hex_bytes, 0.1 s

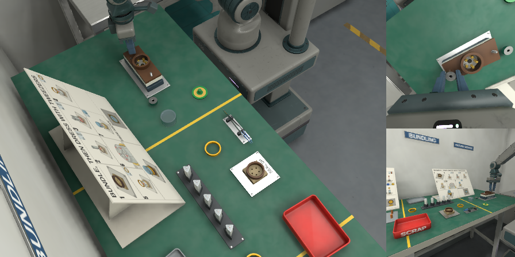R -233 904 823, 0 100 1, 18 1 -98, 24. Camera 980, -4 86 50, 100 5 0

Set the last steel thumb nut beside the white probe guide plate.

800800800800800800D49
